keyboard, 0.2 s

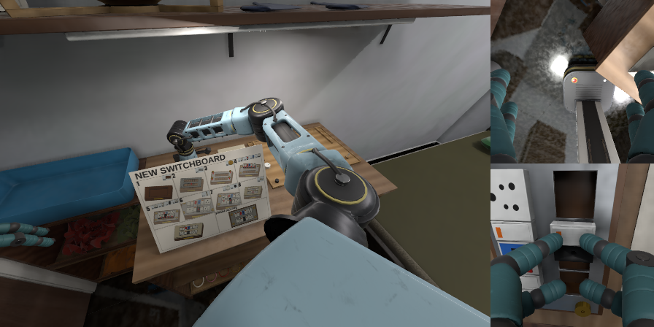R -227 547 480, -3 99 10, 31 10 -94, 14, tips 19 -16 131, 19 14 130, -19 14 109, -19 -13 109. L -464 355 76, 0 100 0, 58 0 81, 112, tips 19 66 131, 19 -66 131, -19 -66 131, -19 66 131. Base. Head -54 46. Camera 627, 0 72 70, 100 0 0

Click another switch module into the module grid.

R> f4 s1 thumb 0 1 0 index 0 0 1
